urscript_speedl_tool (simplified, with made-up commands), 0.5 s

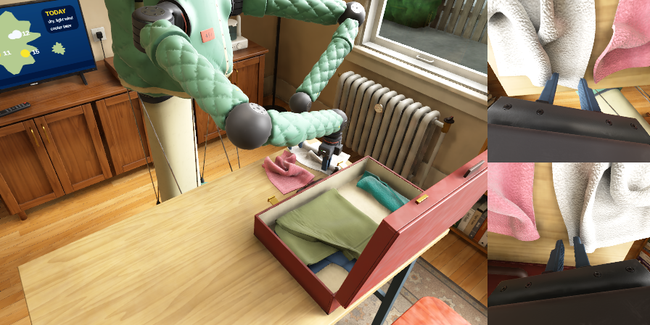R 333 895 1088, 0 100 0, 58 0 82, 18. L 231 916 1250, 0 100 0, -96 0 -28, 37. Base. Camera 939, 0 63 78, 100 -1 0

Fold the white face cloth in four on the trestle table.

right: speedl(in_tool([-0.003, 0.011, 0.042, 0.00, 0.00, 0.00]), a=5)
right: rq_move(254)
left: speedl(in_tool([0.000, 0.000, 0.000, 0.00, 0.00, 0.00]), a=5)
left: rq_move(169)
set_base([0.000, 0.000, 0.000])
